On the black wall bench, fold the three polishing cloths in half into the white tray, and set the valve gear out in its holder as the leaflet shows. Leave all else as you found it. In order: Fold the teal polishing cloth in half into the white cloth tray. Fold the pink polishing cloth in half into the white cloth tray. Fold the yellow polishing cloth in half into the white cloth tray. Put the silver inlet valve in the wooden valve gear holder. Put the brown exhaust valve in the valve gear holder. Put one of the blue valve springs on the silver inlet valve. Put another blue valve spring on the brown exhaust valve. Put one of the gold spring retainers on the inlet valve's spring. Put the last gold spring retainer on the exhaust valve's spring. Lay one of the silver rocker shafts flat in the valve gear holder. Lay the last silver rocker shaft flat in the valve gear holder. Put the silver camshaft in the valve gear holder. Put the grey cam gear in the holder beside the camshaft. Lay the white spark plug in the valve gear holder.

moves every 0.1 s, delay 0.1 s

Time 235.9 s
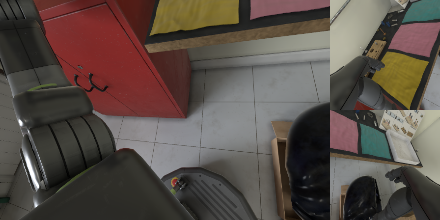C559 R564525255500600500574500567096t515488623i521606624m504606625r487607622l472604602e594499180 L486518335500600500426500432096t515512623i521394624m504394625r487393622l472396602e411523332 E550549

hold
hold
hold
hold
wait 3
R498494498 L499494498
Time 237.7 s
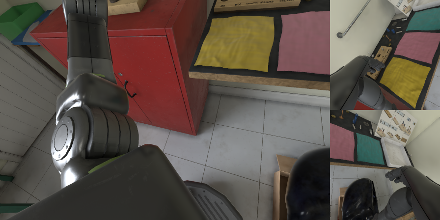C555 R579530254501600501583499555096t515488623i521606624m504606625r487607622l472604602e596514177 L513524344501600500417501444096t515512623i521394624m504394625r487393622l472396602e442533352 E557549

R500478499e495483499 L500477498e498478496
R501481499e496486500 L501481499e499481497
R501481500e496486500 L501481499e500482497
R501482499e497488501 L501482499e500483498
R501482499500500500500e497488501 L500481499e502484497
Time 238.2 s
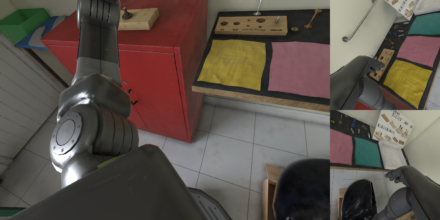C554 R587534258501600501584499555096t515488623i521606624m504606625r487607622l472604602e600519181 L522528349501600501416501445096t515512623i521394624m504394625r487393622l472396602e450536355 E557549

R501481499e496487502 L501480500500500500500e503483497
R501483500e497489502 L502483500500500501500e502483497
R501490500500500501500e499496504 L502489500e501488497
R502496500e501503505 L502496499e504497499
Re501505504 L501499499500500500500
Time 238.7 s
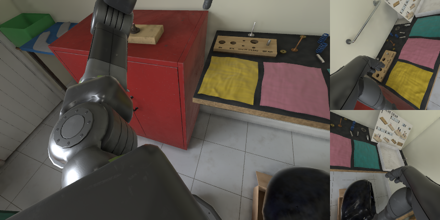C553 R594541262500600500584500554096t515488623i521606624m504606625r487607622l472604602e605528186 L530534354500600500416500446096t515512623i521394624m504394625r487393622l472396602e458542359 E557549

hold
hold
hold
hold
R499499498 E492495
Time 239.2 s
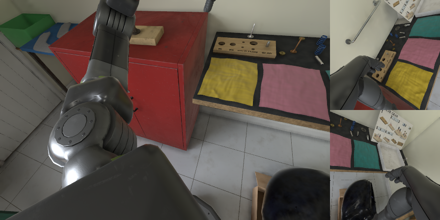C553 R594541263500600500584500554096t515488623i521606624m504606625r487607622l472604602e605529186 L530534354500600500416500446096t515512623i521394624m504394625r487393622l472396602e458542358 E557549

E470482
E437463
E404443
E380429
E370423
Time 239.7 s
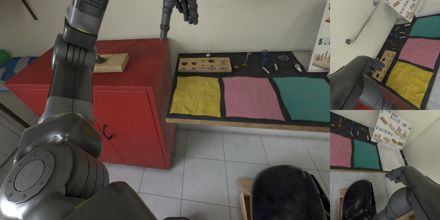C546 R582543285500600500567500575096t515488623i521606624m504606625r487607622l472604602e614531214 L496537356500600500434500425096t515512623i521394624m504394625r487393622l472396602e426544341 E542539

E377428
E400442
E434462
hold
hold
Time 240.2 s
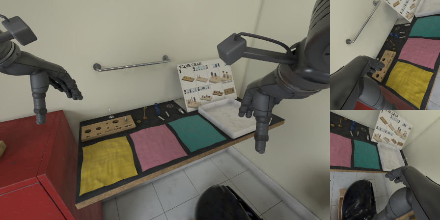C530 R542549317500600500519500598096t515488623i521606624m504606625r487607622l472604602e605537273 L431542333500600500482500402096t515512623i521394624m504394625r487393622l472396602e379550284 E510521

hold
hold
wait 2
R502502501500498500500t500501500i500499500m500499500r500499500 L508502499t500499500i500501500m500501500r500501500
R504506504500495500500t500502501i500498501m500497500r500497500l500498501e507501494 L516506499500499500500t500498501i500502501m500503500r500503500l500502501e502495502
R507511507500492500500t500509503i500494502m500495501e513501489 L527512499500498500500t500491503i500506502m500505501e503491502
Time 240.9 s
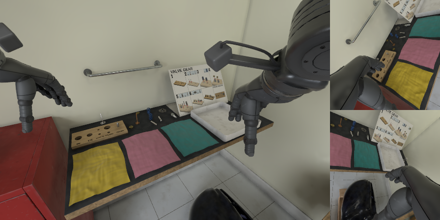C529 R539549318500600500515500599096t515488623i521605624m504606625r487606622l472604602e604538276 L429543331500600500484500401096t515512623i521395624m504394625r487393622l472396602e378551281 E509520

R509514509500490500500t500503501i500497501m500498500r500498500e515502487 L534515499500498500500t500497501i500503501m500502500r500502500e506491506
R509515511500488500500m500498499r500498500l500499501e514509490 L539518499500498500500m500502499r500502500l500501501e510495512
R509516512500488500500t500500499m500499500r500498500l500501500e512514493 L539519500500498500500t500500499m500501500r500503500l500499500e512495514
R508516512500488500500t500503500r500497500l500498501 L538518500500497500500t500497500r500503500l500502501e514493515
R508516511501489500500t500514503i500496501m500496501r500496500l500496502 L537518500t500486503i500504501m500504501r500504500l500504502
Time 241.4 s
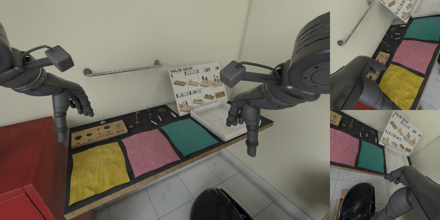C529 R543556324500600500498500600092t515493625i521599626m504602625r488602622l472602603e610540271 L445551331500600500488500401092t515507625i521401626m504398625r488398622l472398603e381547285 E509520

R508516510501489500500t500501500i500500499m500496500l500498501 L538518499500498500500t500499500i500500499m500504500l500502501
R509516511500489500500t500500499m500496500r500496500l500499501 L538518499501498499500t500500499m500504500r500504500l500501501
R508516511500488500500i500504498m500497499r500498500 L538518499501498499500i500496498r500502500e522495518
R508516511500488501500t500501499i500501498m500496500r500497500l500498501 L537519500500498500500t500499499i500499498m500504500r500503500l500502501e522493517
R508515511501489501500t500503500i500503499m500499500l500499501 L537518500500497500500t500497501i500497499m500501500l500501501e525493518
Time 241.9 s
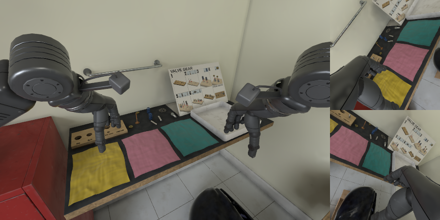C529 R547565329501600500478501598083t515498625i521595627m504597626r488597622l472597606e614548268 L463561331500600500492500400083t515502625i521405627m504403626r488403622l472403606e391546294 E509520

R508516511500489500500t500517501i500497500m500496500r500497500l500498501 L537519499t500483501i500502500m500504499r500502500l500502501
R508516511500488500500t500502500i500501499m500497500r500497500l500498501 L538518499500498500500t500498500i500499499r500503500l500502501
R508516511500488500500t500500499i500496499m500496500r500496500l500497501 L537519500500498500500t500501499i500504499m500504500r500504500l500503501e532498518
R508516512501489500500t500500499i500502500m500499500l500498501 L537518500500497500500t500502499i500498499l500502501e531496516
R507516511501489500500t501516500i500496501m500496500r500497500l500498501 L537518500t500484499i500506501m500506500r500503500l500502501
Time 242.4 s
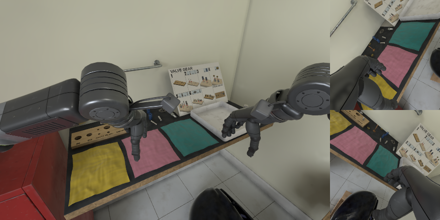C529 R551573335500600500459500591073t515505625i521595626m504592625r488593622l472594608e616555266 L482571332500600499496499400074t515496625i521405626m504408625r488407621l472407608e405544303 E509520

R507516511500488500500t500501500i500498499m500497500l500498501 L537518499501498499500t500499500i500503500m500503500r500503500l500502501
R507515511500488500500t500498500i500494499m500496500r500496500l500497501 L536519500501497499500t500501500i500506500m500503500r500504500l500503501
R506516511500488500500t500496500i500500499m500499500r500498500 L536518500t500504500i500496499
R506516511501489500500t500510500i500501501m500498500 L537518499500498500500t500490499i500498500m500502500l500502500
R507516512500489500500t500501500i500499500m500498500r500498500l500498500 L537519499500498500500t500499500i500502500m500502500r500502500l500502500
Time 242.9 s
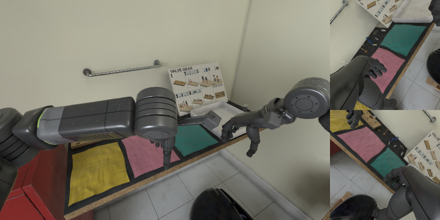C529 R554582341500600500441500581065t515508625i521590626m504588625r488588622l472590609e616560266 L500580332500600500500500400066t515492625i521409626m504413625r488412621l472411609e422545310 E509520

R507515511500488500500t500500499i500494500m500495500r500495500l500496500 L536519499500497500500t500500499i500507500m500504500r500504500l500504500
R507516511500488500500t500497500i500492499 L536519500t500498500i500499500m500501500r500502500l500501500e538507505
R507516511501489500500t500510499i500501500r500499500l500499500 L535517500500498499500t501486498i500502500m500503499e535506503
R505513509500491500500t501523497i500495500m500495499r500499500l500499500 L529514500500498499500t500500501i500501499m500502500r500502500l500501500e530505501
R503508506500493500500t500499500i500499500m500499500 L521510499t500505500i500508499
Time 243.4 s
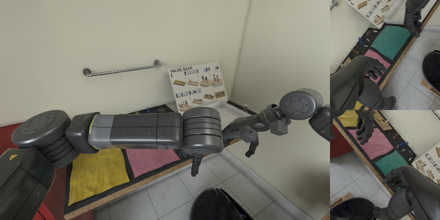C529 R558590347500600500427500568056t515513624i521585626m504583625r488584622l472586609e613565268 L518590332500600499504499400055t515484624i521410626m504416625r488415621l472413609e441549313 E509520

R501504503t500490501i500496500 L510505499501499500500l500502500
L503502499
hold
hold
R499498499
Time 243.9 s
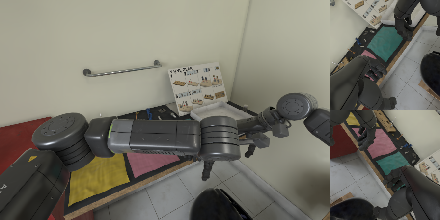C529 R559593350500600500423500563055t515512625i521582626m504582625r488583622l473584609e612566270 L524593332500600500505500400056t515489624i521418625m504418625r488417621l472416609e447550313 E509520

hold
L499498499
R498497498 L498497498
hold
hold
R499498499
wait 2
B502501500
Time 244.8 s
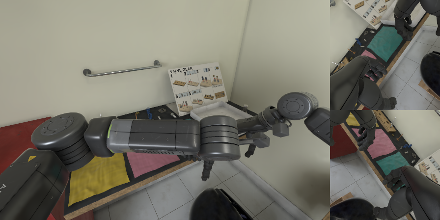C529 R559593349500600500423500563055t515512625i521582626m504582625r488583622l473584609e612566270 L524593332500600500505500400056t515489624i521418625m504418625r488417621l472416609e447550313 E509520

B508504500
B518508500
B529512500
B539516500
B546519500
